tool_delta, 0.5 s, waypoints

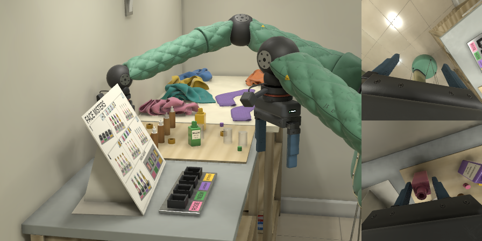R -209 587 1981, 0 100 0, 25 0 97, 52. L 198 407 1234, 0 100 0, -41 0 91, 110. Camera 642, 0 26 97, 100 1 0

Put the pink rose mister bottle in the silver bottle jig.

R500500482500500500448 L500500500
